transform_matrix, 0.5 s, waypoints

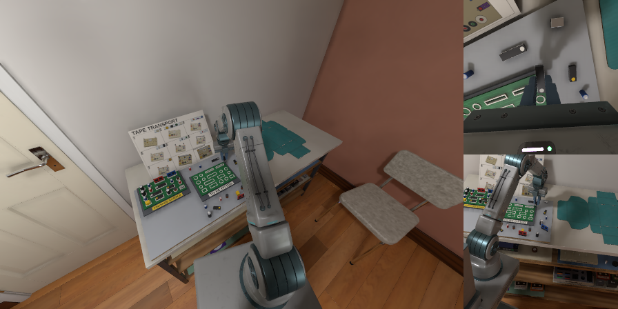R 653 -8 67, 1 -1 -100, 1 -100 1, 14. Base. Camera 3 128 727, 70 -20 -69, -27 -96 0
matrix: 1.000 0.010 0.010 0.653 0.010 -1.000 -0.010 -0.008 0.010 0.010 -1.000 0.067; gripper: 0.014
base: 0.000 0.000 0.000

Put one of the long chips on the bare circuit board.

matrix: 0.620 -0.785 0.008 0.593 -0.784 -0.620 -0.010 0.060 0.013 0.000 -1.000 0.067; gripper: 0.000
